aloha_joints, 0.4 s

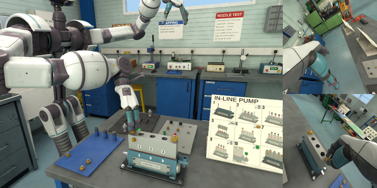R joints 85 52 -91 120 45 -105 125, 598 -251 194, 2 1 -100, 54 -84 0, 6, tips 21 45 153, 34 71 154, 9 72 154. L joints 106 61 -58 106 71 -105 52, 635 372 632, -1 0 -100, -96 -27 1, 119, tips 21 14 152, 30 -130 154, 6 -130 154. Torso joints 557. Base. Camera 873 -817 540, -36 88 -32, 93 37 -3
[1.848, 1.066, -1.019, 1.854, 1.236, -1.835, 0.899, 1.00, 0.021, 0.014, 0.152, 0.030, -0.130, 0.154, 0.006, -0.130, 0.154, 1.484, 0.903, -1.585, 2.100, 0.790, -1.840, 2.174, 0.05, 0.021, 0.045, 0.153, 0.034, 0.071, 0.154, 0.009, 0.072, 0.154, 0.557, 0.000, 0.000, 0.000]

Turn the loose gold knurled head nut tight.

[1.851, 1.064, -1.018, 1.856, 1.237, -1.838, 0.903, 1.00, 0.021, 0.014, 0.152, 0.030, -0.130, 0.154, 0.006, -0.130, 0.154, 1.617, 0.805, -1.723, 1.991, 1.052, -1.941, 2.562, 0.08, 0.021, 0.045, 0.153, 0.034, 0.071, 0.154, 0.010, 0.079, 0.159, 0.557, 0.000, 0.000, 0.000]
